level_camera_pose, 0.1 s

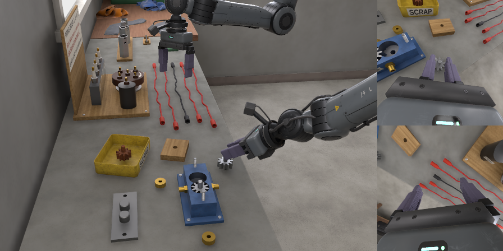R -40 435 1103, -3 99 -15, -78 7 62, 94. L 113 549 815, -66 62 42, 54 0 84, 26. Base. Camera 1465, 0 50 87, 100 0 0
R490609526497599485422507562094 L528637454434562542554500584026 B500500500

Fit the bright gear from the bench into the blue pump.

L526640455434562542553500585026
